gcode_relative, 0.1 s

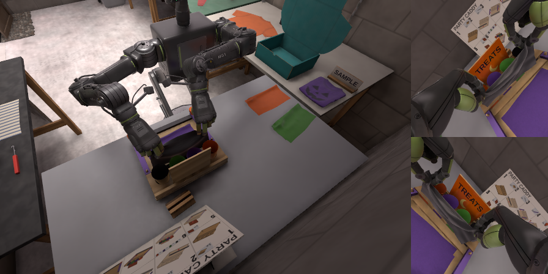R 516 -389 159, 7 -1 -100, 97 25 6, 0, tips 16 43 122, 23 57 125, 6 56 124, -10 43 56, -22 42 51. L 516 -207 159, 7 -1 -100, -95 29 -7, 0, tips 17 -44 121, 23 -58 124, 6 -58 124, -10 -43 56, -22 -42 51. Base. Camera 874 -416 725, -47 30 -83, 53 85 1

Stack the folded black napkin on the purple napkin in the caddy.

T1 G91 G1 X-0.8 Y-0.1 Z-5.1 A0.0 B0.0 C0.0 S0.1
T2 G91 G1 X-0.3 Y0.3 Z-4.4
